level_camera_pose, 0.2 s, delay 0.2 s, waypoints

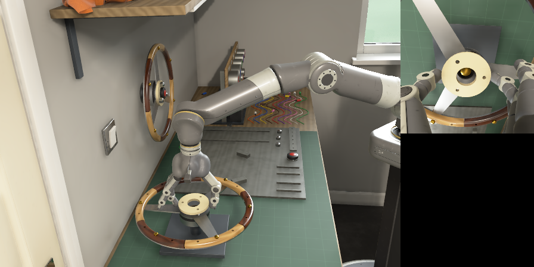R -64 742 1079, -3 100 0, -99 -3 15, 94, tips 0 -61 176, 30 96 176, 0 56 178, -30 95 176. Base. Camera 879, -2 43 90, 100 6 0
R484685520497600500401497515094t500500500i500500500m500500500r500500500 B500500500

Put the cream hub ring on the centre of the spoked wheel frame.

R484682520498600500401498516097t500498501i500499500m500501500
